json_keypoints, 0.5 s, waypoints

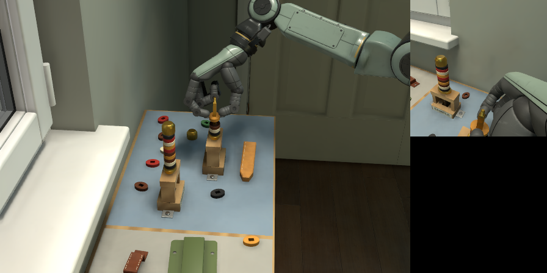R 512 123 128, -24 41 -88, 91 42 -5, 9, tips 22 36 129, 24 73 131, 8 54 76, -13 52 67. Camera 33 1152 813, 37 -76 -54, -90 -43 0
{"arm": {"points": [540.0, 73.0, 233.2, 498.5, 116.5, 128.4, 524.5, 128.6, 127.0], "thumb": [22.2, 35.9, 129.2], "index": [23.9, 73.0, 130.8], "middle": [8.3, 54.3, 75.7], "ring": [-13.5, 52.1, 67.2]}}

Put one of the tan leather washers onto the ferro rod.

{"arm": {"points": [539.3, 72.9, 221.0, 498.5, 116.4, 115.9, 524.1, 128.2, 114.7], "thumb": [22.2, 34.9, 129.2], "index": [23.9, 74.0, 131.0], "middle": [8.3, 53.5, 76.4], "ring": [-13.5, 52.1, 67.3]}}
